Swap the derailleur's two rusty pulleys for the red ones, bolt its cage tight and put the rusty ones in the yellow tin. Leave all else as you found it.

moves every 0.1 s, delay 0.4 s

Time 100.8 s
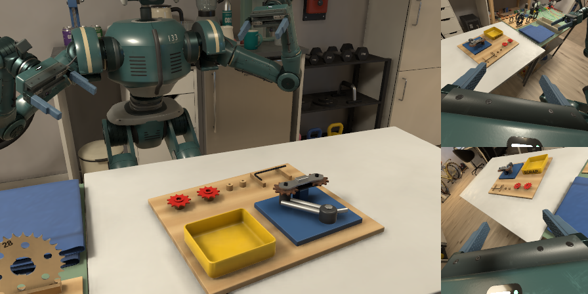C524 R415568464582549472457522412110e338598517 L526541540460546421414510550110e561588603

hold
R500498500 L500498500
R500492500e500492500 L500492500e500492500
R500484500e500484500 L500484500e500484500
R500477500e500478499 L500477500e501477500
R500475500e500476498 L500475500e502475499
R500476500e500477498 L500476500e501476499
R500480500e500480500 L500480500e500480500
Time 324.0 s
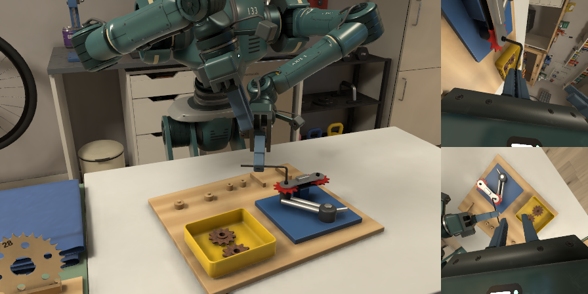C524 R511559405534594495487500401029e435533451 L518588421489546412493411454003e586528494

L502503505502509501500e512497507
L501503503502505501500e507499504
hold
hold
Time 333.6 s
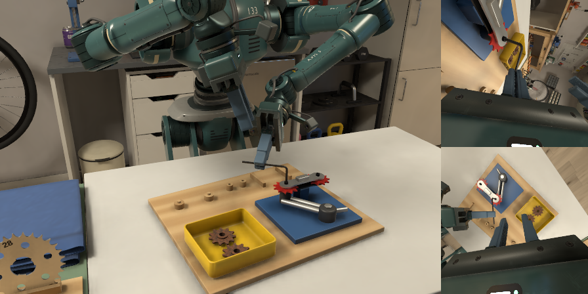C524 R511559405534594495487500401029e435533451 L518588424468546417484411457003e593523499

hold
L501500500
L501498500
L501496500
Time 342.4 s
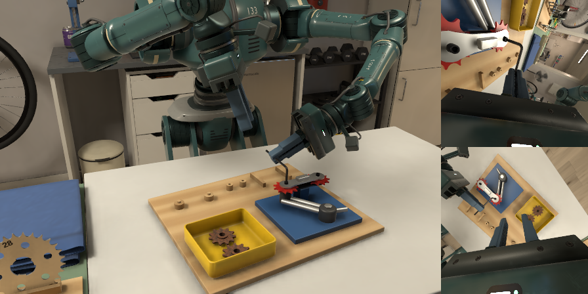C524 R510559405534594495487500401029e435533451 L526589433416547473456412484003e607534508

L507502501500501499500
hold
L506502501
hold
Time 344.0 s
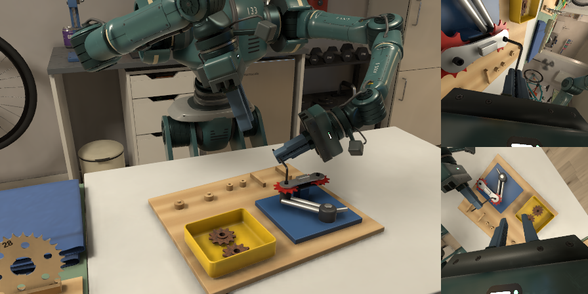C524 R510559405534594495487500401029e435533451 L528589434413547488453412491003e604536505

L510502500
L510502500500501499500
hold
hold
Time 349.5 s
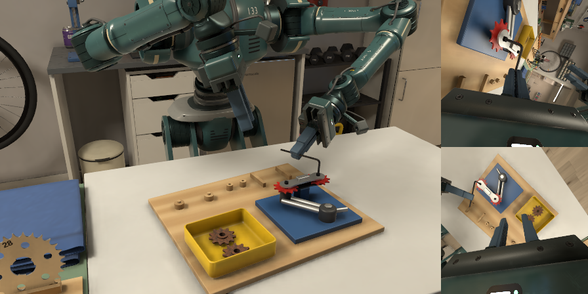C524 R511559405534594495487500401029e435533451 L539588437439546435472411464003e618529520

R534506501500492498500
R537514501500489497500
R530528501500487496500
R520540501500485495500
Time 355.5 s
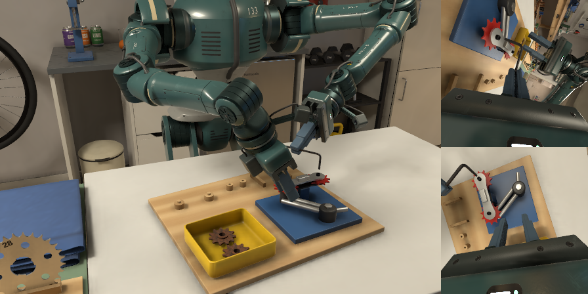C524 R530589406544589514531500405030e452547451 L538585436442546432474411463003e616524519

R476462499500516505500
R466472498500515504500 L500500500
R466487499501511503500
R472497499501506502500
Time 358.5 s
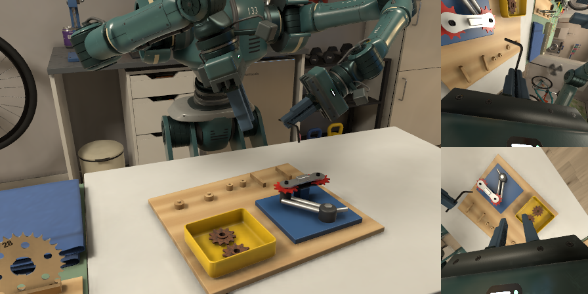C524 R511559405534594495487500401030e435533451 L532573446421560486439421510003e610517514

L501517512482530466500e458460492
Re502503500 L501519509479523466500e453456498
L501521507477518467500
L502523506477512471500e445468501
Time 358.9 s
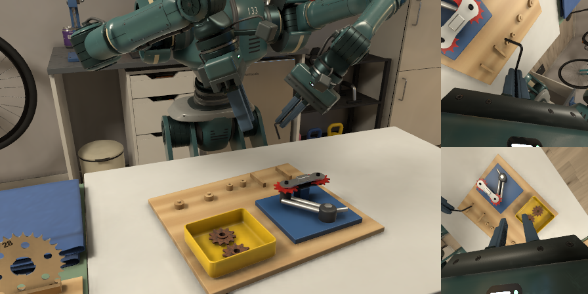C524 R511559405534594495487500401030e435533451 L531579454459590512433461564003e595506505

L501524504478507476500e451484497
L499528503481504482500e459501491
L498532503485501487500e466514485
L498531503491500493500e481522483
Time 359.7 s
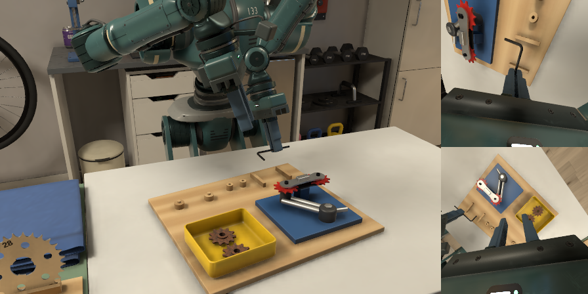C524 R511559406535594495487500401030e435533451 L531600459527590466458543580003e558494499

hold
hold
hold
L499504500499499498500
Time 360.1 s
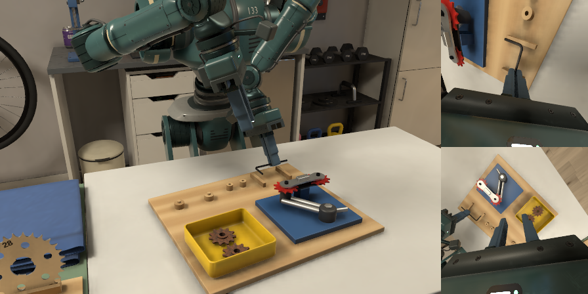C524 R511559405535594495487500401030e435534451 L531606459528589463458546579003e560500496

L498508500499499496500e494512494
L498508500e500514494
L500506500e505512495
L501503500e507508497
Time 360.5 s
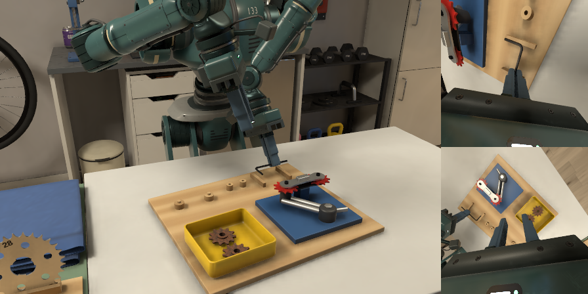C524 R511559406535594495487500401030e435533451 L531607459531588463459547578003e559500495

R500500500 L500502500e506507498
Le504504499
hold
hold
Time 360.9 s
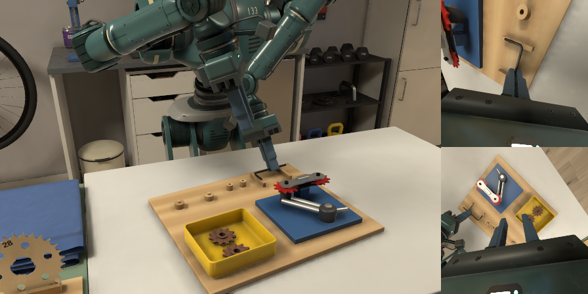C524 R511559406535594495487500401030e435533451 L530609459532587463459548578003e561505493

hold
L500500500500500500511
hold
hold
hold
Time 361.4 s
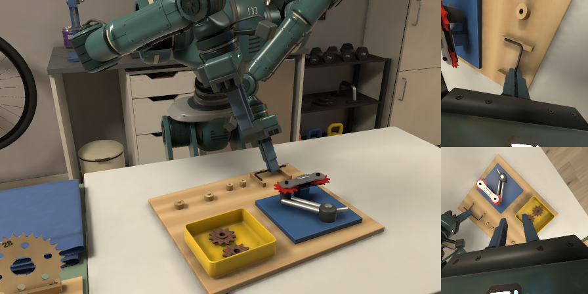C524 R511559405535594495487500401030e435533451 L530610459532587463459548578003e562506493

L498496501e503501500
L496489504e509502500
L494480508e510495503
L492472510
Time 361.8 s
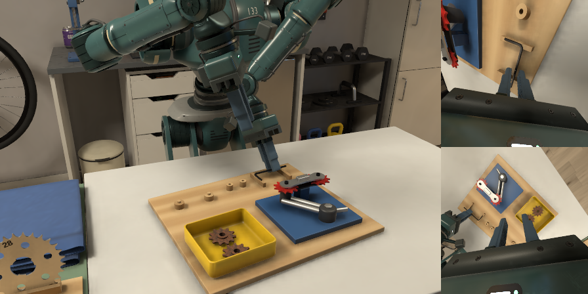C524 R511559405535594495487500401030e435533451 L530610459532587463459548578014e561506493

L491466511500500499526
L491463511
L492465510500500500500
L494473508
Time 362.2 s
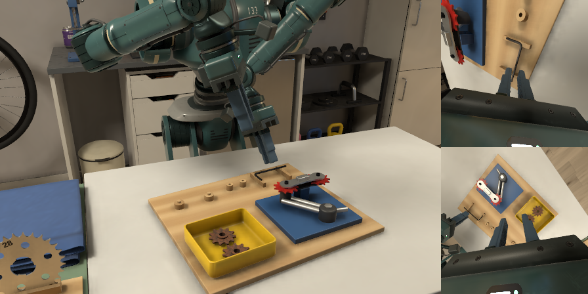C524 R511559405535594495487500401030e435533451 L528601462532587463459548578014e565504495

L496483505
L498493502
hold
hold
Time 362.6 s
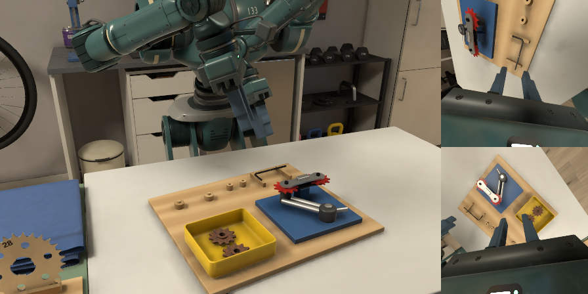C524 R511559405535594495487500401030e435533451 L524587466532587462460548578040e566495499

hold
hold
hold
hold
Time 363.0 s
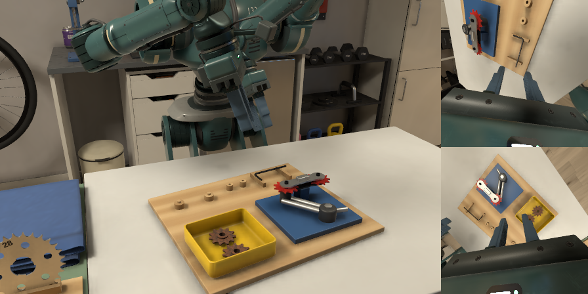C524 R511559405535594495487500401030e435533451 L524585467532587463460548578040e566494500

hold
hold
hold
hold
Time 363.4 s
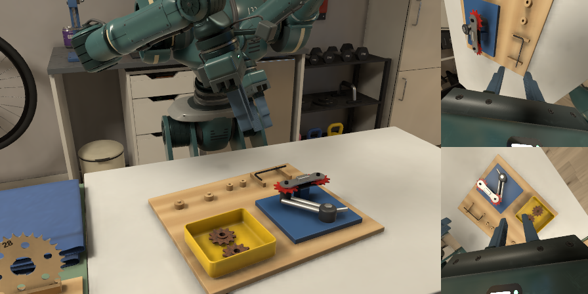C524 R511559405535594495487500401030e435533451 L524585467532587463460548578040e566494500

hold
hold
hold
hold
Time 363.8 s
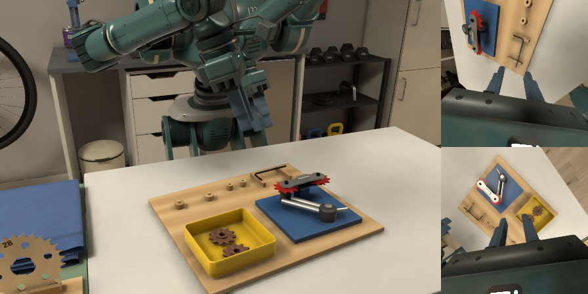C524 R511559405535594495487500401030e435533451 L524585467532587463460548578040e566494500

done
